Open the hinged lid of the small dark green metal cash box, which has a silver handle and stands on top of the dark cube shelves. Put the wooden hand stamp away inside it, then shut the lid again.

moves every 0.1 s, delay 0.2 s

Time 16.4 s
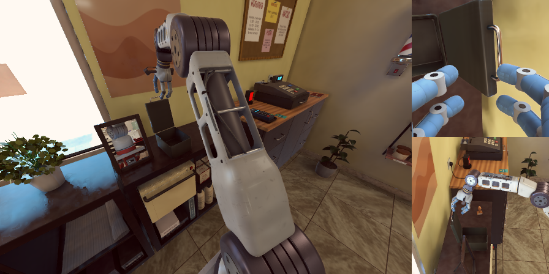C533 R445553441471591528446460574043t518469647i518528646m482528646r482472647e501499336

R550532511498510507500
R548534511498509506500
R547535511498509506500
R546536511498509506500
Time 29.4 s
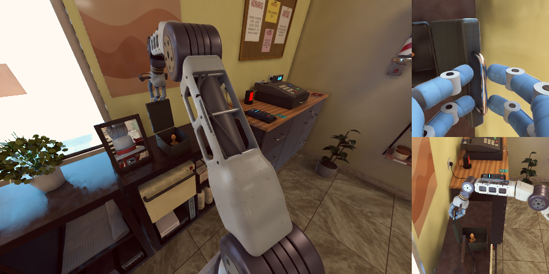C533 R433558438471590532440457567013t518485647i518515647m482515647r482485646e496497332

R536512460507500506500
R535519461507500507500
R533524463507500507500
R530528466507500506500
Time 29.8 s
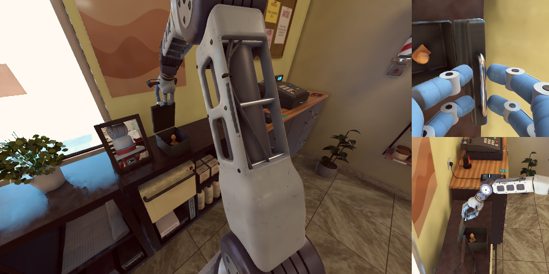C533 R447561423463584541444445562013t518485647i518515647m482515647r482485646e508483312

R526529470507500506500
R522529475506500505500
R517526480505500505500
R514525484504500504500
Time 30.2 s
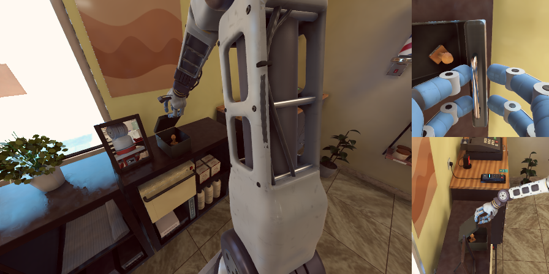C533 R459571410456575549450434556014t518485647i518515647m482515647r482485646e515478302

R512524487504500504500
R510525488504499504500
R509527490505499504500
R509530490505500504500
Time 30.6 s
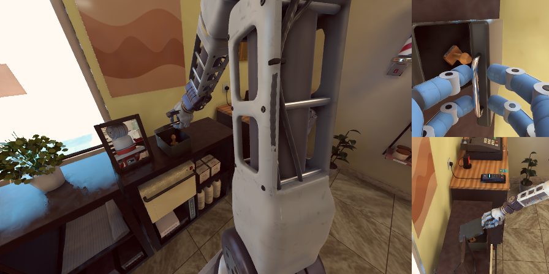C533 R464581404452569553454428552014t518485647i518515647m482515647r482485646e517478302

R509532491505500504500
R508532492505500504500
R507531495505500504500
R504525496504501503500t500501500
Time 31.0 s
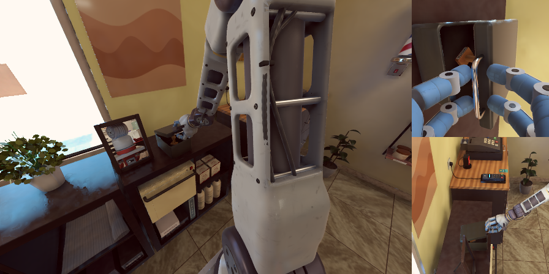C533 R468594400447563557458422547014t518485647i518515647m482515647r482485646e516480309

R503518498503501502500
R503507496502500501500
R505499496
R506489493
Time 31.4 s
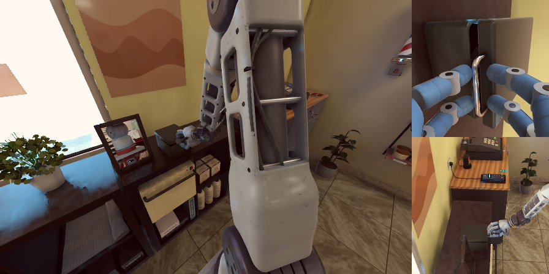C533 R469603398446558561462419543013t518485647i518515647m482515647r482485646e515484317

R506484492498500499500
R499478499494500496500
R491477508491499492500
R487482515491499491500
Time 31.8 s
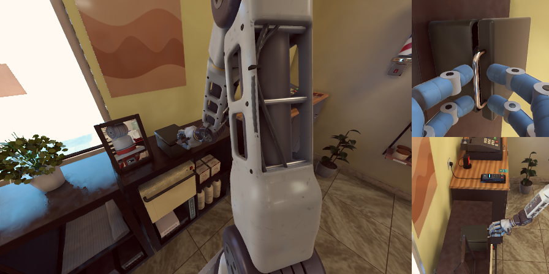C533 R471599396445558560461419543013t518486647i518515647m482515647r482485646e517481312

R487489516492500492500
R486495516492501494500
R485497516493500494500
R486501516493500494500
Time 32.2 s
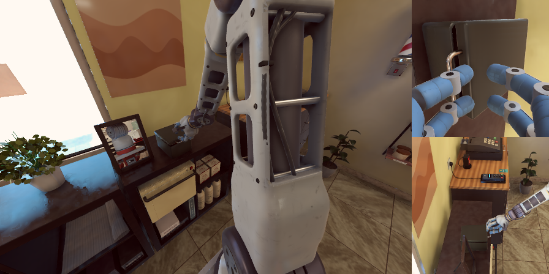C533 R467592401453571552452430553013t518486647i518515647m482515647r482485646e515480307

R486503516493500494500
R488507513494500495500
R492511509496500496500
R497514504497501497500
